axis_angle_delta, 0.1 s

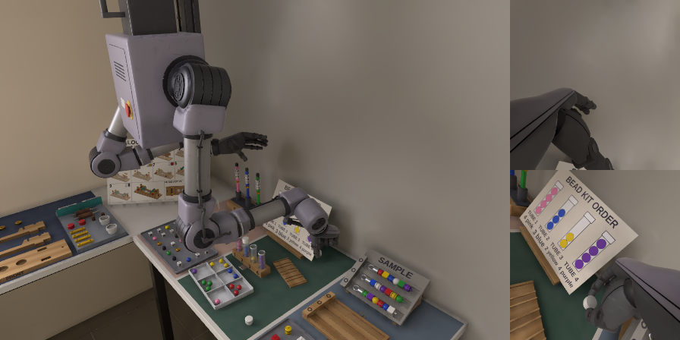R 392 -217 839, 1 0 -100, 89 46 1, 7, tips 13 30 124, 22 60 125, 5 44 67, -11 40 59, -27 38 54. L 344 107 1104, 40 -89 -22, -88 -30 -37, 96, tips 15 12 123, 26 -105 124, 5 -106 125, -16 -106 121, -40 -102 103. Base. Camera -242 -956 1560, 44 80 -41, 87 -49 -3

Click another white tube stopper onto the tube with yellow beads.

right position: -4.8 -0.2 2.2; rotation: 0.03 0.04 1.00 12.2; gripper: 0.0; thumb: 0.4 1.4 -0.3; index: -0.1 -1.3 -0.5; middle: 0.0 0.0 -0.1; ring: 0.0 0.1 -0.2; little: 0.0 0.0 -0.1
left position: 0.0 0.0 0.0; rotation: 0.16 0.60 0.78 0.1; thumb: 0.0 0.0 0.0; ring: 0.0 0.0 0.0
base: 0.0 0.0 0.0
